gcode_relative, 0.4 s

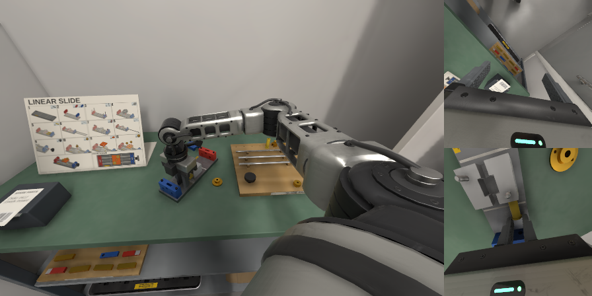R 460 -201 33, 1 0 -100, -95 -30 -1, 19. L 420 262 301, 0 0 -100, 0 100 0, 110. Base. Head -43 36. Camera 104 -60 445, 59 -55 -59, -68 -73 0

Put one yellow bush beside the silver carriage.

T1 G91 G1 X2.0 Y-6.6 Z0.1 A0.3 B0.4 C-0.1 S17.7
